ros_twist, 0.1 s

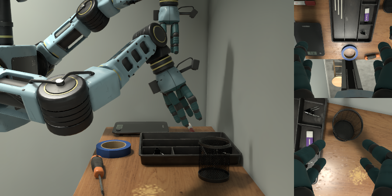R 579 -134 1061, 43 -6 -90, 14 -98 13, 60, tips 19 -36 131, 19 40 131, -19 40 131, -19 -40 131. L 546 95 1230, 0 0 -100, 0 -100 0, 112, tips 19 66 131, 19 -66 131, -19 -66 131, -19 66 131. Camera 476 -940 1250, 0 99 -17, 100 0 -1

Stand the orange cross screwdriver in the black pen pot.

right_twist: {linear: {x: -0.105, y: 0.019, z: -0.020}, angular: {x: -0.25, y: 0.25, z: 0.63}}
right_gripper: {position: 0.052}
right_thumb: {thumb_x: 0.000, thumb_y: 0.000, thumb_z: 0.000}
right_index: {index_x: 0.000, index_y: 0.000, index_z: 0.000}
right_middle: {middle_x: 0.000, middle_y: 0.000, middle_z: 0.000}
right_ring: {ring_x: 0.000, ring_y: 0.000, ring_z: 0.000}
left_twist: {linear: {x: 0.000, y: 0.000, z: 0.000}, angular: {x: 0.00, y: 0.00, z: 0.00}}
left_gripper: {position: 0.112}
left_thumb: {thumb_x: 0.000, thumb_y: 0.000, thumb_z: 0.000}
left_index: {index_x: 0.000, index_y: 0.000, index_z: 0.000}
left_middle: {middle_x: 0.000, middle_y: 0.000, middle_z: 0.000}
left_ring: {ring_x: 0.000, ring_y: 0.000, ring_z: 0.000}
